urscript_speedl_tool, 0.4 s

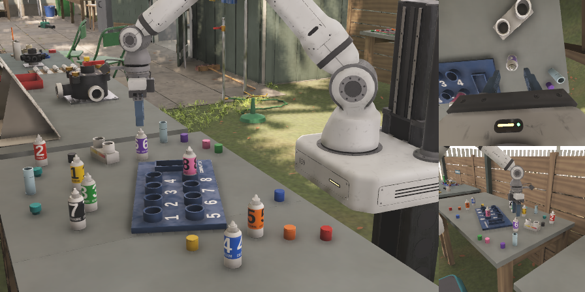R -224 424 1506, 1 100 0, -10 0 99, 52. Base. Camera 1383, 0 32 95, 100 1 0

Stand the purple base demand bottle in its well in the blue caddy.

speedl(in_tool([0.001, 0.000, 0.048, 0.00, 0.00, 0.00]), a=5)
rq_move(134)
set_base([0.000, 0.000, 0.000])
